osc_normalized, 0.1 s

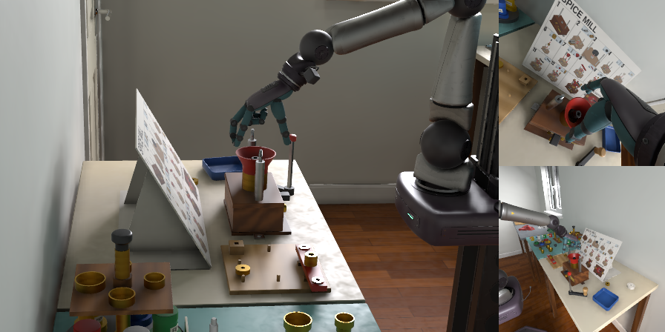R 507 47 202, 0 1 -100, 100 0 0, 96, tips 15 -11 123, 24 103 125, 6 104 126, -10 40 66, -22 39 60. Base. Camera 776 1777 801, -13 -93 -35, -99 12 4

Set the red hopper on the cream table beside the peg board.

[0.006, -0.021, -0.026, 0.000, 0.000, 0.000, -1.00, 0.000, 0.000, 0.000, 0.000, 0.000, 0.000, 0.000, 0.000, 0.000, 0.000, 0.000, 0.000, 0.000, 0.000, 0.000, 0.000, 0.000, 0.000]
